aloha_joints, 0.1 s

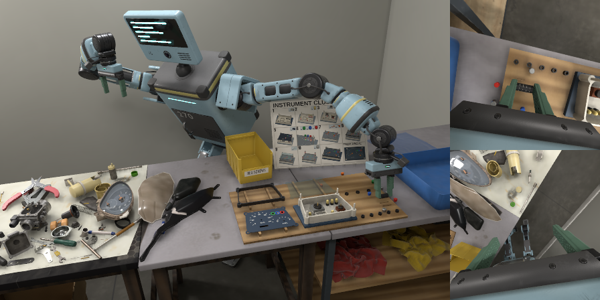R joints 149 40 -71 108 -57 115 -100, 393 -179 376, 0 0 -100, 0 -100 0, 110. L joints 56 111 -93 53 -13 48 -41, 122 889 60, 19 19 -96, 70 -71 0, 33. Torso joints 326. Base. Camera 1243 1065 792, -70 -55 -46, -59 81 -7
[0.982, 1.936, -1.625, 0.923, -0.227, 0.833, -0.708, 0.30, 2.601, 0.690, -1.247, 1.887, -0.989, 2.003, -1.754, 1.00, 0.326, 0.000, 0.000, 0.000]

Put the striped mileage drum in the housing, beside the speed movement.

[0.862, 2.039, -1.467, 1.111, -0.292, 0.769, -0.587, 0.00, 2.601, 0.690, -1.247, 1.886, -0.990, 2.003, -1.754, 1.00, 0.326, 0.000, 0.000, 0.000]
